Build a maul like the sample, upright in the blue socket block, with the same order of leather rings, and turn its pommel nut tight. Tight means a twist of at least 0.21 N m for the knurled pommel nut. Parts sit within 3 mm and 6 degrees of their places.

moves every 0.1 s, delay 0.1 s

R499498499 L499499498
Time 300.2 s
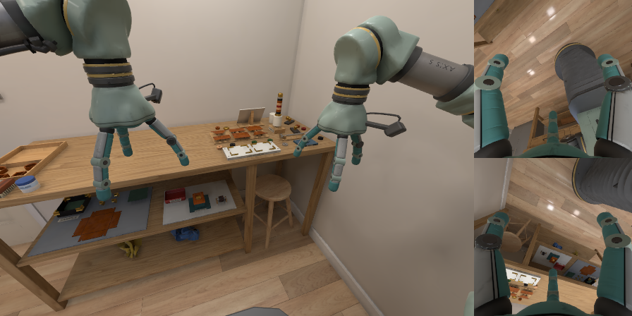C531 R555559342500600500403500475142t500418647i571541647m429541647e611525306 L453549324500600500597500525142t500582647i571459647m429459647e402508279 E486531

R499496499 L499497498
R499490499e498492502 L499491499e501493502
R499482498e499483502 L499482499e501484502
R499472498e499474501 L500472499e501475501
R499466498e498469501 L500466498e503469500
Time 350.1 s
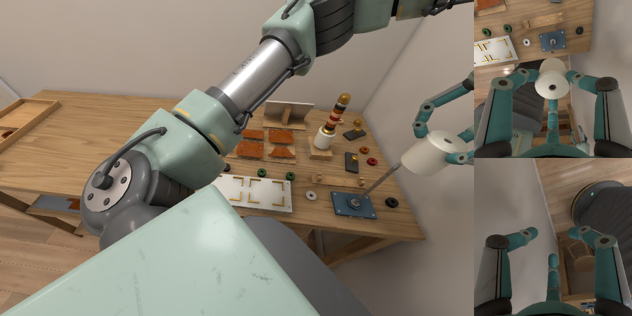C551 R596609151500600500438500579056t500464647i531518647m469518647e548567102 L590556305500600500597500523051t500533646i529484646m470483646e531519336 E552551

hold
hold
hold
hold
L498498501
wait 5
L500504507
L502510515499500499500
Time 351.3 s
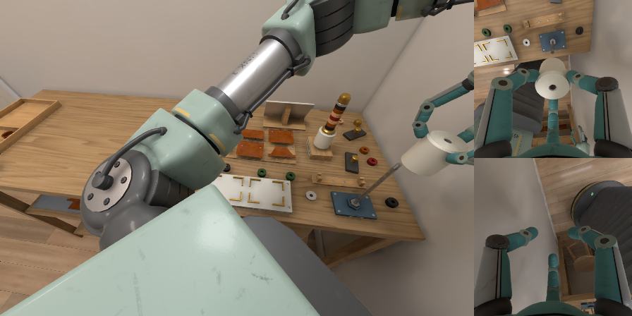C551 R596609151500600500438500579056t500464647i531518647m469518647e548567102 L591556305500600500597500523051t500533646i529484646m470483646e531519336 E552551

L503515522
L504516523
L502514516
L501513508
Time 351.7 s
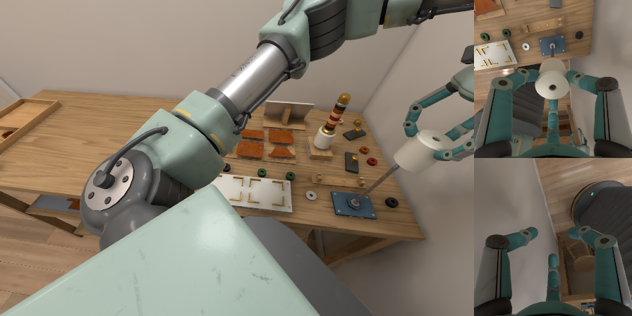C551 R596609151500600500438500579056t500464647i531518647m469518647e548567102 L592561311501600499597500523051t500533646i529484646m470483646e530523339 E552551

L499510502
L498507500
L498505500
L498504500
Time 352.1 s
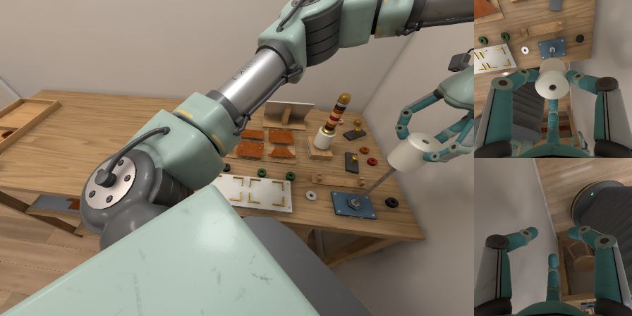C551 R596609151500600500438500579056t500464647i531518647m469518647e548567102 L592565312501600499597500523051t500533646i529484646m470483646e530526341 E552551

L498503500
hold
hold
hold
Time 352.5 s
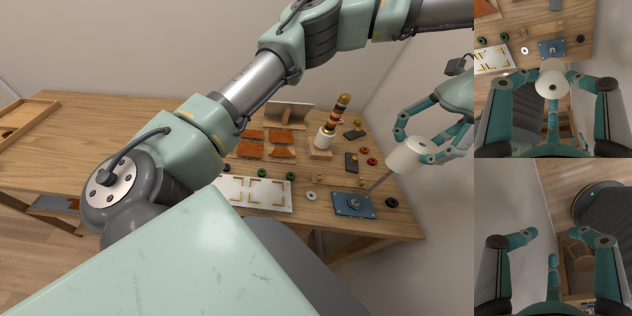C551 R596609151500600500438500579056t500464647i531518647m469518647e548567102 L592566312501600499597500523051t500533646i529484646m470483646e530526341 E552551

L498508500
L498519500
L499535500
L499544501
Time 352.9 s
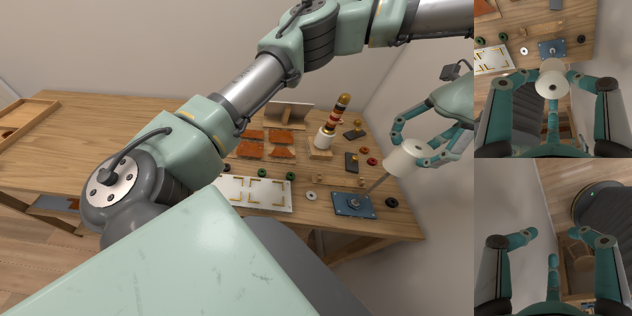C551 R596609151500600500438500579056t500464647i531518647m469518647e548567102 L592572312501600499597500523051t500533646i529484646m470483646e530530342 E552551

L499550501e504540507
L498552500
L498552500
L499551500
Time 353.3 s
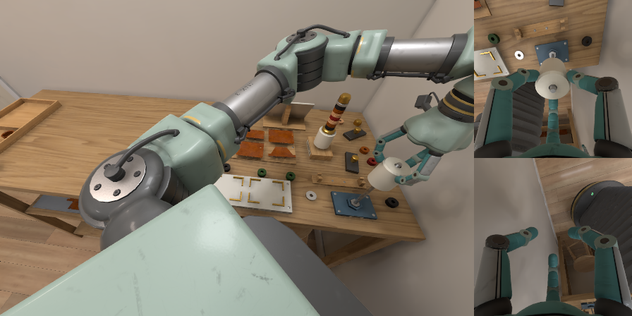C551 R596609151500600500438500579056t500464647i531518647m469518647e548567102 L593589312501600499597500523051t500533646i529484646m470483646e531543345 E552551

L499545500t499479492i476517488m526517488
L499537500
L498525500
L498515500
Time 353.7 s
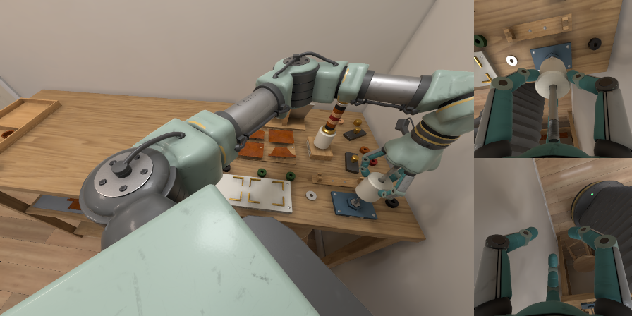C551 R596609151500600500438500579056t500464647i531518647m469518647e548567102 L593602312500600499597500523051t500533646i529485646m470483646e530553345 E552551

L498507500
hold
hold
hold
Lt500489497i487508495m514509495
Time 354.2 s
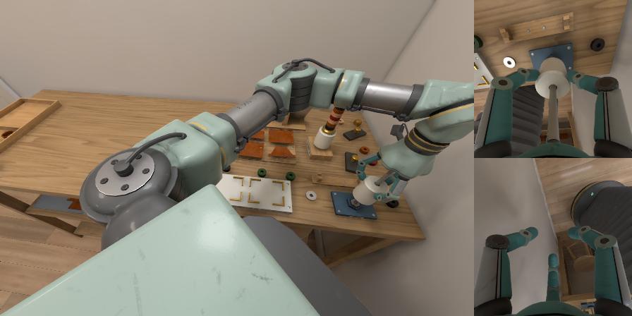C551 R596609151500600500438500579056t500464647i531518647m469518647e548567102 L593604313501600499597500523051t500533646i529485646m470483646e530554346 E552551

Lt500499500i499500500m501500500
Lt500501500i501499500m499499500
Lt500502500i502499500m498499500
Lt500503500i503499500m497499500
Lt500508500i507496500m493497500
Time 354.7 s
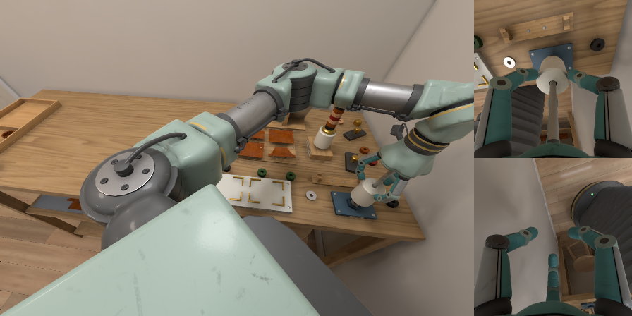C551 R596609151500600500438500579056t500464647i531518647m469518647e548567102 L593604313501600499597500523057t500536646i532483646m468482646e530554346 E552551

Lm494497500
Li505496500m496497500
hold
Lt500501500
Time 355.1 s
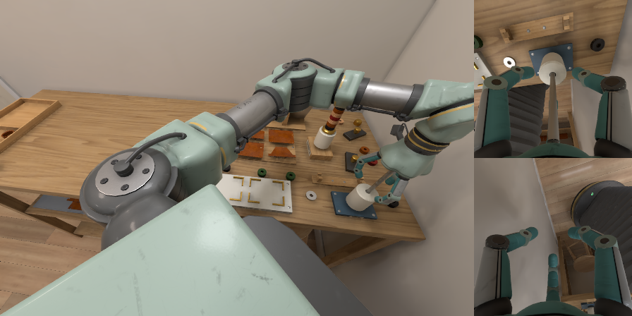C551 R596609151500600500438500579056t500464647i531518647m469518647e548567102 L593604313501600499597500523071t500544646i538479646m463478646e530554346 E552551

Lt500501500
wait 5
L499494500
L499485500
L499471500
L498458500
L498449500
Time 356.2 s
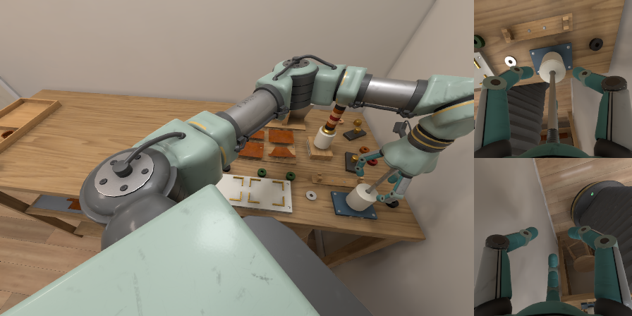C551 R596609151500600500438500579056t500464647i531518647m469518647e548567102 L593599312501600499597500523071t500544646i538479646m463478646e530549345 E552551

L498445500e502464494
L498448500e502467493
L498455500
L498467499
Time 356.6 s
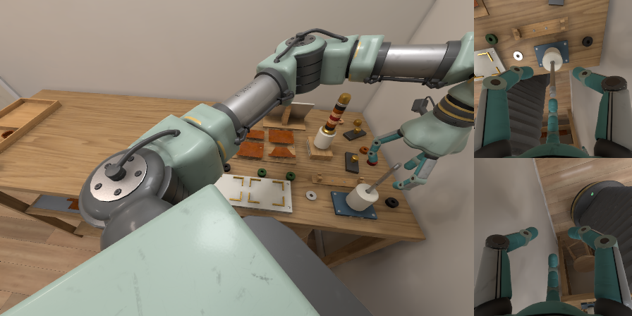C551 R596609151500600500438500579056t500464647i531518647m469518647e548567102 L593583313501600499597500523071t500544646i538479646m463478646e531538344 E552551

L498480500
hold
hold
hold
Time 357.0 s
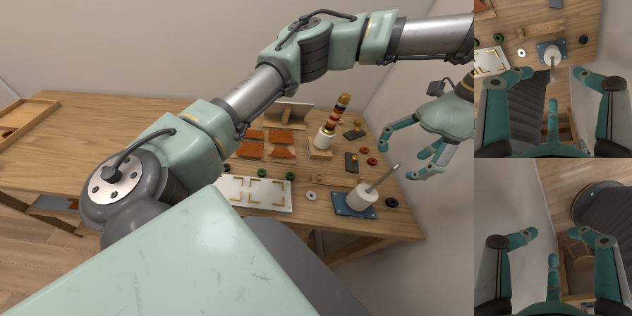C551 R596609151500600500438500579056t500464647i531518647m469518647e548567102 L593576312501600499597500523071t500544646i538479646m463478646e531534343 E552551

L499499500
hold
Lt500506502i505497502m495497502
Lt500515503i515491503m484491503
Lt500527502i525485502m475485502
Lt500532498i524486499m475486499
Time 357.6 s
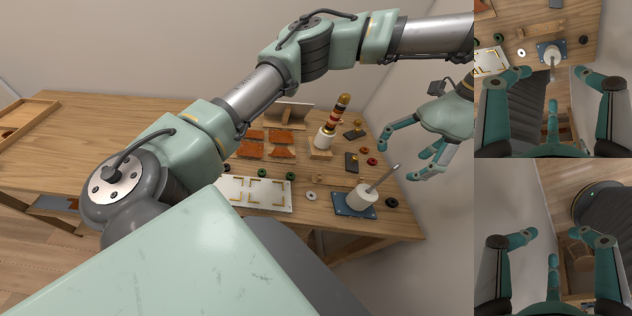C551 R596609151500600500438500579056t500464647i531518647m469518647e548567102 L593576312501600499597500523092t500554649i547473649m453473649e531534343 E552551

Lt500521498i520488497m480488497
Lt500512498
Lt500506499
hold
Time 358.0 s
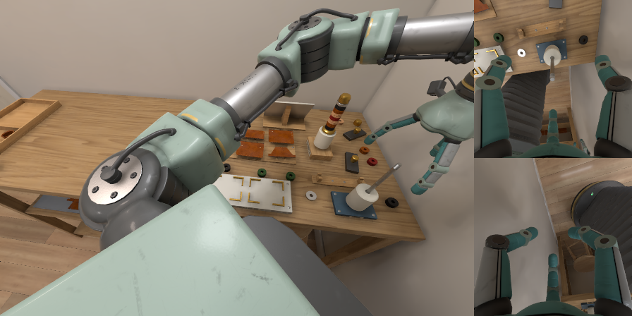C551 R596609151500600500438500579056t500464647i531518647m469518647e548567102 L593576312501600499597500523142t500581647i570459647m430459647e531534343 E552551

Lt500501499
L496498501t500494500i496502500m503502500
L487495504501497500500t500487500i490506500m510506500
L475492509501494500500t500488500i490506500m510506500
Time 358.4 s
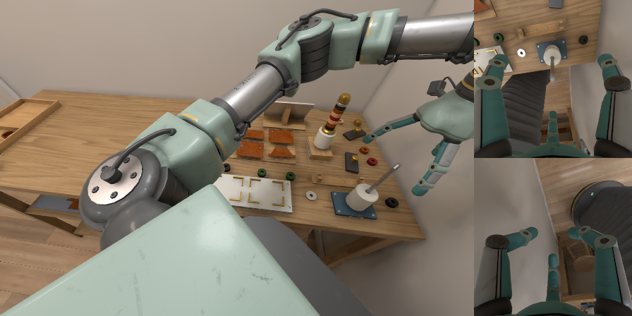C551 R596609151500600500438500579056t500464647i531518647m469518647e548567102 L592576312501600499597500523142t500580647i569460647m431460647e530534343 E552551

L461491517500490500500t500490500i491505500m509505500
L451493525500488500500t500493500i491505500m509505500
L446498532500486500500t500494500i491505500m509506500
L445503537500485500500t500495500i491505500m509505500
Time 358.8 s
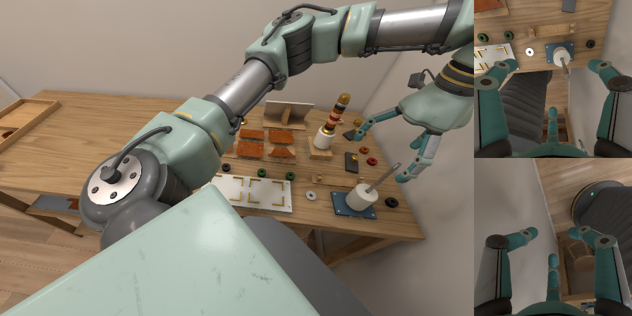C551 R596609151500600500438500579056t500464647i531518647m469518647e548567102 L581574318501600500594499533115t500566647i556467647m443467647e518534352 E552551

L447507540500485500500t500494500i491505500m509505500
L449510541500485500500t500493500i491505500m510505500e447517528
L451512543500485500500t500492500i491505500m510506500
L452514544500485501500t500492500i490506499m510506499
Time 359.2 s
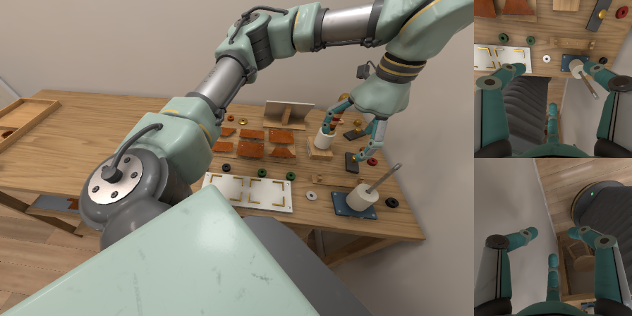C551 R596609151500600500438500579056t500464647i531518647m469518647e548567102 L564577331502600500587499549094t500559647i546473647m455473647e501539362 E552551

L454515545500485501500t500492500i490506495m510506494
L455517546500485501500t500492500i490506491m510506490
L457518546500485500500t500492499i495503494m505503494
L458519547500485500500t500489493i496502494m504502494
